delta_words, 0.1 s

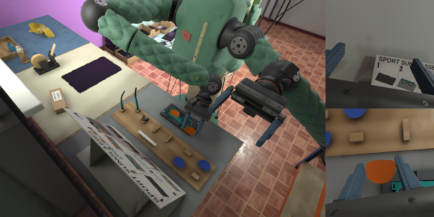R 146 661 461, -31 83 -46, -83 0 56, 50. L 176 325 247, -71 9 -70, -70 1 71, 110. Camera 719, 3 75 66, 100 -5 0

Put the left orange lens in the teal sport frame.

R left 2 down 1 away 51 tipaway 0 close 3 L right 0 tipaway 0
